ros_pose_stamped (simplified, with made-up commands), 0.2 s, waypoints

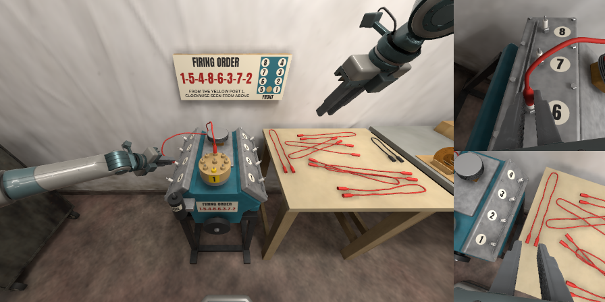R 576 -302 366, 46 10 -88, 20 -98 -1, 25. L 697 281 38, 69 -36 -63, 28 -67 69, 14. Base. Head 0 40. Camera 140 0 575, 76 0 -65, 0 -100 0
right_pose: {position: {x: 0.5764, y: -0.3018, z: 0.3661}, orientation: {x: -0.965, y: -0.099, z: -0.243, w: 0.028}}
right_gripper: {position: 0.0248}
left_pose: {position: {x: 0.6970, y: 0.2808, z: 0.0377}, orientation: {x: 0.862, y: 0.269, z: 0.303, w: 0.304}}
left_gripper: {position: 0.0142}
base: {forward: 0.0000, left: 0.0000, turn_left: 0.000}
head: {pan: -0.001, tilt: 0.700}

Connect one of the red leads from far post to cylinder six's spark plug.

right_pose: {position: {x: 0.5766, y: -0.3018, z: 0.3658}, orientation: {x: -0.965, y: -0.099, z: -0.243, w: 0.028}}
left_pose: {position: {x: 0.6970, y: 0.2809, z: 0.0381}, orientation: {x: 0.862, y: 0.269, z: 0.303, w: 0.305}}
left_gripper: {position: 0.0000}
head: {pan: 0.000, tilt: 0.699}
